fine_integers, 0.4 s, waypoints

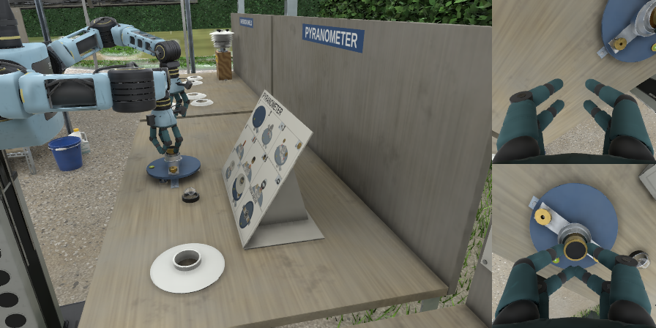R 409 8 91, -1 -3 -100, 53 -85 2, 24, tips 18 -18 129, 19 22 131, -19 5 125, -19 -4 125. L 463 201 150, 0 0 -100, -76 -65 0, 30, tips 19 24 131, 19 -23 131, -19 -23 131, -19 23 131. Base. Camera 369 -1072 498, 25 88 -41, 96 -28 -3
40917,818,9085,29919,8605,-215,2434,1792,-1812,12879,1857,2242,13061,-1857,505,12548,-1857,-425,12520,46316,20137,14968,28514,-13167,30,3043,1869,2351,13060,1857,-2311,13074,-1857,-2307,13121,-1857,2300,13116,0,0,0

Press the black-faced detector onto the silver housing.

40964,684,9832,29925,8567,-209,1042,1883,1415,11071,1857,-2860,9359,-1857,-2496,10047,-1857,2578,10020,46308,20096,14932,28479,-13149,180,3056,1859,2283,13063,1857,-2282,13067,-1857,-2342,13129,-1857,2336,13124,13,-34,-1
